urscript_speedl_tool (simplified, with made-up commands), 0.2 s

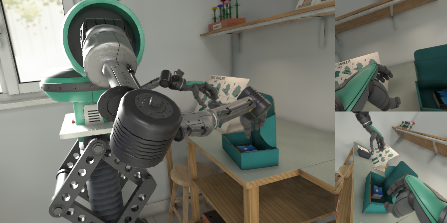R 237 264 753, 11 91 40, 29 -42 86, 20, tips 15 29 124, 21 64 125, 4 64 125, -13 65 122, -27 67 110. L 169 218 1068, 51 84 -18, -79 38 -48, 56, tips 15 -13 124, 21 -83 125, 4 -84 126, -12 -84 121, -28 -85 109. Base. Camera 422, -2 23 97, 100 9 0

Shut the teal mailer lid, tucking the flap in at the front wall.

right: speedl(in_tool([-0.005, -0.010, 0.068, -0.39, 0.17, -0.27]), a=5)
right: rq_move(202)
right: set_thumb([0.000, 0.000, 0.000])
right: set_index([0.000, 0.000, 0.000])
right: set_middle([0.000, 0.000, 0.000])
right: set_ring([0.000, 0.000, 0.000])
right: set_little([0.000, 0.000, 0.000])
left: speedl(in_tool([0.238, -0.014, 0.011, 0.68, -0.05, 0.43]), a=5)
left: rq_move(114)
left: set_thumb([0.000, -0.005, 0.000])
left: set_index([0.000, 0.009, 0.000])
left: set_middle([0.000, 0.007, 0.001])
left: set_ring([0.000, 0.007, 0.000])
left: set_little([0.000, 0.007, 0.000])
set_base([0.000, 0.000, 0.00])
